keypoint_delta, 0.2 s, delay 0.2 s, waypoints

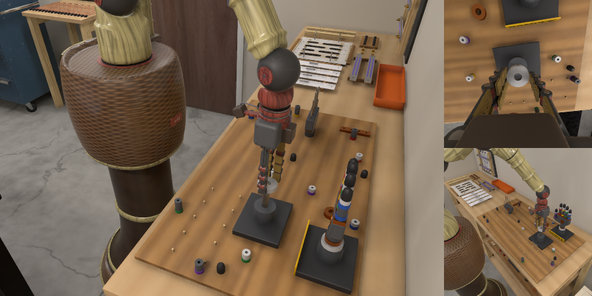R 106 537 616, 0 100 0, -47 0 -88, 45. Base. Camera 693, 0 58 81, 100 0 0

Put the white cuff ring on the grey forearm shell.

R500519500497499496502499504 B501500500
